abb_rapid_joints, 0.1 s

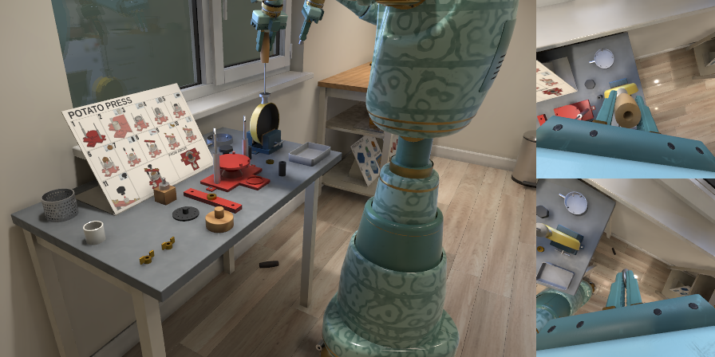R joints 59 41 -40 100 100 -131 -135, 538 -283 1149, 34 -3 -94, 59 -77 24, 5. L joints 92 8 -91 75 -129 87 17, 555 -32 1133, 32 -16 -93, -46 -89 -1, 31. Torso joints 455. Base. Camera -235 1191 1312, 48 -77 -42, -84 -54 1
T_ROB_R: MoveAbsJ [59.2,40.8,-39.7,100.1,99.8,-130.8,-135.2], vmax, fine, tool0;
T_ROB_R: g_MoveTo 5.2;
T_ROB_L: MoveAbsJ [92.4,8.1,-91.1,75.4,-129.3,86.8,16.5], vmax, fine, tool0;
T_ROB_L: g_MoveTo 31.1;
Set_torso [454.8];
Set_base [0.0,0.0,0.0];

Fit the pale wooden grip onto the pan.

T_ROB_R: g_MoveTo 0.0;
T_ROB_L: MoveAbsJ [89.9,7.9,-92.0,75.0,-130.6,84.6,17.6], vmax, fine, tool0;
T_ROB_L: g_MoveTo 0.0;
